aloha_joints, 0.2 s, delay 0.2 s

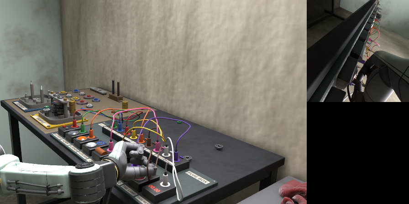R joints 94 14 87 83 -93 -158, 293 -526 66, 75 -63 -22, 66 75 7, 0, tips 21 43 128, 25 67 131, 8 54 76, -13 52 68. Torso joints 624. Base. Camera -471 -829 476, 89 36 -27, 38 -93 2
[1.647, 0.252, 1.522, 1.445, -1.622, -2.754, 0.00, 0.021, 0.043, 0.128, 0.025, 0.067, 0.131, 0.008, 0.054, 0.076, -0.013, 0.052, 0.068, 0.624, 0.000, 0.000, 0.000]

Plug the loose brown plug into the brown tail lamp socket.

[1.647, 0.253, 1.497, 1.442, -1.620, -2.775, 0.00, 0.026, 0.067, 0.114, 0.030, 0.044, 0.115, 0.008, 0.054, 0.076, -0.013, 0.052, 0.068, 0.624, 0.000, 0.000, 0.000]
